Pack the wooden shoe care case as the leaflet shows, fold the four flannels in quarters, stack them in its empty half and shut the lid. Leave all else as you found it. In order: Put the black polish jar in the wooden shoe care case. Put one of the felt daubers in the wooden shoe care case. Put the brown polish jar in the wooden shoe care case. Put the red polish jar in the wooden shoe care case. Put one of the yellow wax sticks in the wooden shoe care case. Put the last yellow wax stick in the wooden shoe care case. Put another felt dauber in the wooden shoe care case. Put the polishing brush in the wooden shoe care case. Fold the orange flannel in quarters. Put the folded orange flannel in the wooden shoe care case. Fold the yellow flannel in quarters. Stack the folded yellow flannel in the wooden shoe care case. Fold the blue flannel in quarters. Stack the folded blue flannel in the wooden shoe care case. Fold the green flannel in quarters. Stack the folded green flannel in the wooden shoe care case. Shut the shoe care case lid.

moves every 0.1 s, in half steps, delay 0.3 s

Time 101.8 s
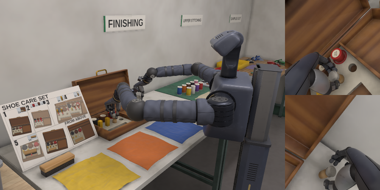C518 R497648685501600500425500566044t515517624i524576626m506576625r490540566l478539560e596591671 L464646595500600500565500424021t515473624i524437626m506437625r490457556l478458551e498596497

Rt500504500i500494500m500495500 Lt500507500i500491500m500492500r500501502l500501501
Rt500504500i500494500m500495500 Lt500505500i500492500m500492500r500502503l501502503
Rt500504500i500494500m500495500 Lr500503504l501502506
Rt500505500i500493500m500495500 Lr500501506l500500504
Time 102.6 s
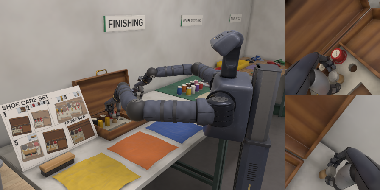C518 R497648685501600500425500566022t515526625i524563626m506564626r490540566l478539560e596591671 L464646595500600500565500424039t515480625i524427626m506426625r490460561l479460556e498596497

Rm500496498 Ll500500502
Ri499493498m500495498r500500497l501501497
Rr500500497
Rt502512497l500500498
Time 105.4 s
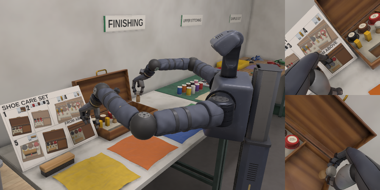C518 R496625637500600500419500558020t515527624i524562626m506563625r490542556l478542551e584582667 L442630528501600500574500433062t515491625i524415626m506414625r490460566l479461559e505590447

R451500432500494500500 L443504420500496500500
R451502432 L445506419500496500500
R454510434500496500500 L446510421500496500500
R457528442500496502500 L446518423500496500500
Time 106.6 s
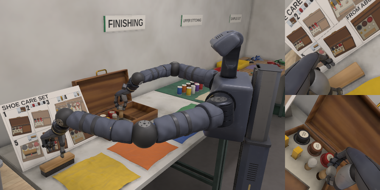C518 R472639605500600500415500553020t515527624i524562626m506563625r490542556l478542551e554587647 L413644488500600500579500438062t515491625i524415626m506414625r490460566l479461559e506597446

hold
hold
hold
R502500500 L500502500
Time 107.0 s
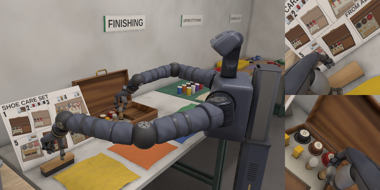C518 R472640605499600500415499553020t515527624i524562626m506563625r490542556l478542551e554587647 L413646488500600500579500438062t515491625i524415626m506414625r490460566l479461559e506598447

R504502499 L500506500
R504504499 L500508500e500496500
R502504500 L500508500
R500504500 L500508500
R500506500 L500510500
R500508500 L500508500
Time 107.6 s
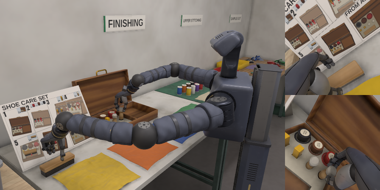C518 R472640605499600500415499553020t515527624i524562626m506563625r490542556l478542551e554587647 L413647488500600500578500438062t515491625i524415626m506414625r490460566l479461559e506598447

R500508500 L500508500
R500506500 L500508500
R500506500 L500508500
R500506500 L500508500
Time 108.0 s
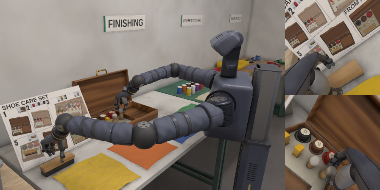C518 R472642605500600500415499553020t515527624i524562626m506563625r490542556l478542551e554588647 L413648488500600500579500438062t515491625i524415626m506414625r490460566l479461559e506599447

R502506500t503513497i498491497r500501500 L502508500
R502506500 L502508500
R500506502 L500508500
R500506502 L500508500
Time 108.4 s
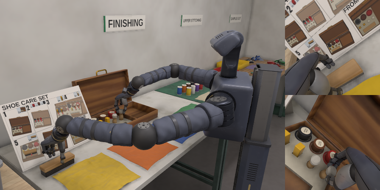C518 R472643605499600500415499553020t515527624i524562626m506563625r490542556l478542551e554589647 L413650488500600500579500438062t515491625i524415626m506414625r490460566l479461559e506599447

R500508500 L500508500
R500508500 L500508500
R500506500 L500506500
R502504500 L500504500
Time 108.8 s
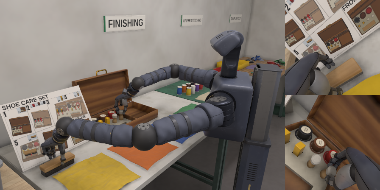C518 R472645605499600500415499553020t516527624i524562626m506563625r490543556l478542551e554589647 L413652488500600500579500438062t515491625i524415626m506414625r490460566l479461559e506600447

hold
hold
Rt501513496
Rt501511498i498493498m500496499 Lt500497500i500502500m500503500
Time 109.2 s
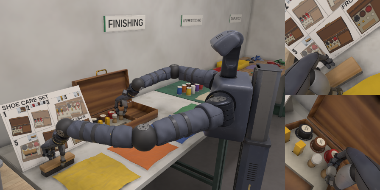C518 R472646605499600500415499553020t516527624i524562626m506563625r490543556l478542551e554590647 L413653488500600500579500438062t515491625i524415626m506414625r490460566l479461559e506601447

Rt500504499i499497499m500499499 Lt500495500i500504500m500505500
Rt500499500i500501500m500501500 Lm500505500
Rt501498500i501502500m500502500 Lt500496500i500504500m500505500
Rt501497500i500503500m500503500 Lt500497500i500504500m500505500
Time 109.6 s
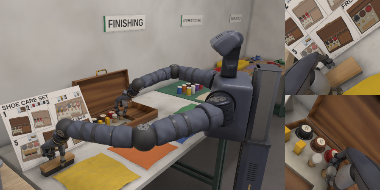C518 R473646605499600500415499553021t515527624i524562626m506563625r490543556l478542551e554590647 L413654488500600500579500438059t515490625i524416626m506416625r490460566l479461559e506601447

Rt501496500i500504500m500504500 Lt500496500i500505500m500505500
Rt500494500i500510500m500508500r500500503l500499501 Lt500496500i500505500m500505500
Rt499497500r500498506l501498505 Lt500496500i500506500m500505500
Rr500499504l500498504 Lt500496500i500506500m500505500
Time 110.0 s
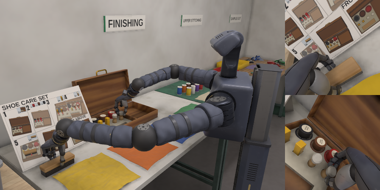C518 R473646605499600500415499553026t516524624i524565626m506566625r490543556l478542551e554590647 L413654488500600500579500438049t515485625i524421626m506423625r490460566l479461559e506601447

Rr500498506l501499506 Lt500500499i500506500m500501500
R500500500 Lt500496499i500503499m500502499
Rr500498503l501500504 Lt501486497i499505498m500506498r500500498l500499498
Rr500500502l500500502 Lt502476496i499508498m500510497r500500497l500500497
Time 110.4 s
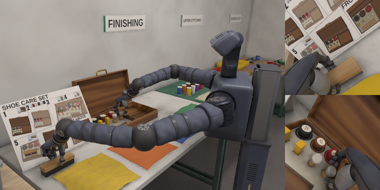C518 R472646605499600500415499553038t515520624i524574626m506573625r490542561l478540555e554590647 L413654488500600500579500438041t515483625i524427626m506427626r490460566l479461559e506601447

Lt502475495i499511498m500511497r500500497l501500497
Ri499499500r500500501 Li499512498r500500497l501499497
Lm499512496r500500497l501499498
Lr500500497l500500498
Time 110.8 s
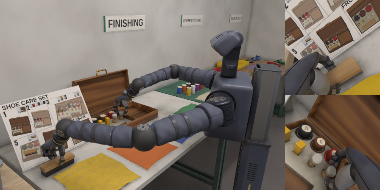C518 R472646605499600500415499553038t515520624i524574626m506573625r490540565l479539559e554590647 L413654488500600500579500438039t515481624i524427625m507427625r490460564l479461557e506601447

Lr500500497l500500498
hold
R500498500 L502498500r500499497l500499498
R500486500 L502482502
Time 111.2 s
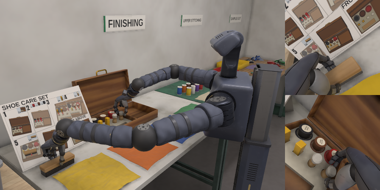C518 R472646605499600500415499553038t515520624i523573626m506573625r490540566l479539559e554590647 L413654488500600500579500438039t515481624i524428626m506428625r490460560l479460554e506601447

R502468500 L502462502
R504448501500500498500 L504434501r499499499l500499499
R509434505 L509416505
R520436513 L522418523
R536448525 L535434541r500498499e509468480
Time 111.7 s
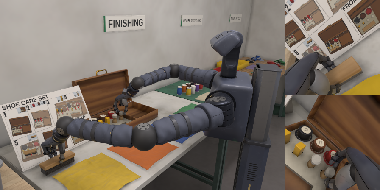C518 R472643605500600500415499553038t515520624i523573626m506573625r490540566l479539559e554589647 L413650488500600500579499438039t515481624i524428626m506428625r491459557l479459552e506600447

R550466537 L547458560e509474480
R557482544 L555480571
R561492545 L558494574
R559494544 L558498574
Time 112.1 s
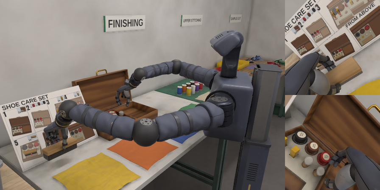C518 R477631608500600500415500553038t515520624i523573626m506573625r490540566l479539559e557583650 L418634492500600500579500438039t515481624i524428626m506428625r490458556l478458551e507593443

R559494544500502500500 L557498572502502500500
R561494545 L557498572
R561492545 L557498572
R559492544500502498500 L558498574e490488516
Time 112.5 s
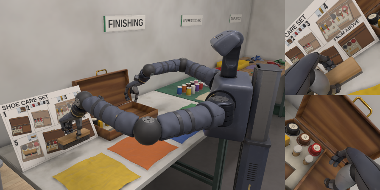C518 R489628617500600500415500553038t515520624i523573626m506573625r490540566l479539559e570582660 L429632508500600500579500438039t515481624i524428626m506428625r490457556l478458551e508591441

R559494544 L558498574500502498500e487490524
R561494543 L557496572e486494526
R563494541 L558498574
R566496539500502500500 L556498575
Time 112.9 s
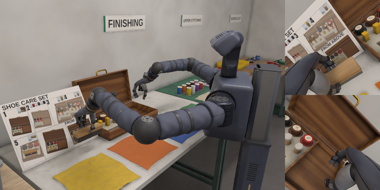C518 R502626627500600500416500554038t515520624i523573626m506573625r490540566l479539559e584582667 L442632523500600500578500438039t515481624i524428626m506428625r490457556l478458551e507591443

R568496534 L554498577500502500500
R569496530 L550498577
R570496524500502498500 L544500580e478494558
R572498520500504498500 L543500583e480492566
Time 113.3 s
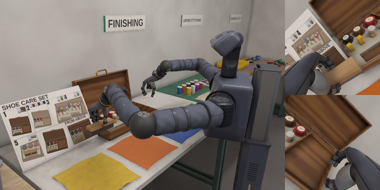C518 R515625635500600500416500555038t515520624i523573626m506573625r490540566l479539559e601584672 L454631539501600500578500437039t515481624i524428626m506428625r490457556l478458551e504590450

R573502515 L537502585e482496569
R575502513500504500500 L533504586e485500573
R574502509 L533512584e487502577
R572500505500502500500 L530522578e493506572
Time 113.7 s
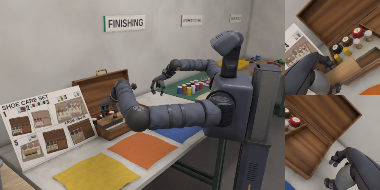C518 R530625641500600500417500556038t515520624i523573626m506573625r490540566l479539559e618586673 L464631556501600500577499436039t515481624i524428626m506428625r490457556l478458551e500589462

R551500502500502498500 L521540556
R525500502 L511554531
L502542512
hold
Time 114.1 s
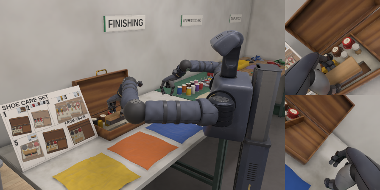C518 R546625643500600500418500558038t515520624i523573626m506573625r490540566l479539559e636589670 L471634574501600500577499436039t515481624i524428626m506428625r490457556l478458551e497590478

hold
hold
hold
hold
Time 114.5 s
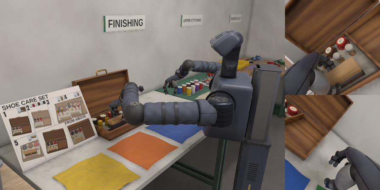C518 R549625643501600500419501558038t515520624i523573626m506573625r490540566l479539559e639589669 L472642578501600500577499437039t515481624i524428626m506428625r490457556l478458551e497594482

L500502498
L500506500
L500510500
L500512500
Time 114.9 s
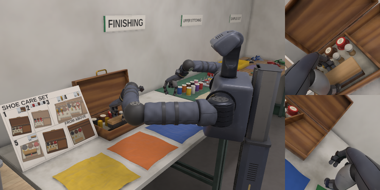C518 R549625643501600500419501558038t515520624i523573626m506573625r490540566l479539559e639589669 L472642578501600500577499436039t515481624i524428626m506428625r490457556l478458551e497594482

L500510500
L500510500
L500508500
L500508500
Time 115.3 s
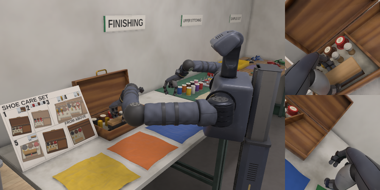C518 R549625643501600500419501558038t515520624i523573626m506573625r490540566l479539559e639589669 L472644578501600500577499436039t515481624i524428626m506428625r490457556l478458551e497595482

L500506500
L500506500
L500504500
L500504500
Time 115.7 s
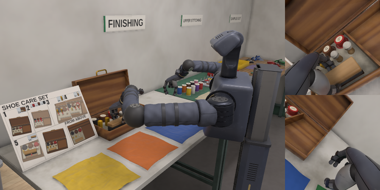C518 R549625643501600500419501558038t515520624i523573626m506573625r490540566l479539559e639589669 L472646578501600500577500436039t515481624i524428626m506428625r490457556l478458551e497596482

L500504500
L500504500
L500504500
hold
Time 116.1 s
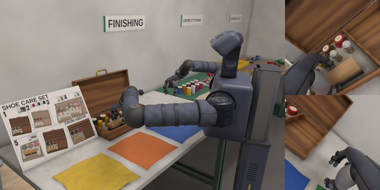C518 R549625643501600500419501558038t515520624i523573626m506573625r490540566l479539559e639589669 L472647579501600500577499436039t515481624i524428626m506428625r490457556l478458551e497597482

hold
Lt501478495m500511497
L502500498t500489498i499506499m500505499
Lt500501500i500499500m499500500
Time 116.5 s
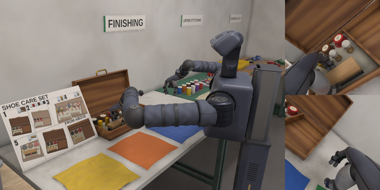C518 R549625643501600500419501558038t515520624i523573626m506573625r490540566l479539559e639589669 L472648579501600500577499436039t515481624i524428626m506428625r490457556l478458551e497597482

Lt500502500i500498500m500499500
Lt500503500i500498500m500498500
Lt500504500i500497500m500497500
hold
